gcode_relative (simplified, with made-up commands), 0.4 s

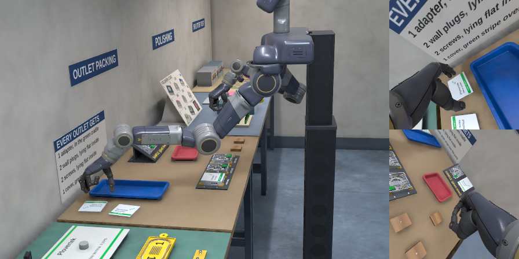R 347 -397 171, 1 0 -100, 87 49 0, 0, tips 17 39 106, 19 51 107, 6 43 69, -10 41 61, -21 40 55. L 679 343 67, 0 -1 -100, -100 -8 0, 78, tips 15 0 124, 23 -93 125, 6 -93 125, -10 -40 66, -21 -39 60. Base. Camera -10 1887 756, 20 -94 -28, -98 -19 -4

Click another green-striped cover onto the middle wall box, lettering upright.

T1 G91 G1 X-0.3 Y0.0 Z0.1
T2 G91 G1 X11.4 Y8.0 Z0.4 A-0.1 B-0.1 C0.3 S77.5
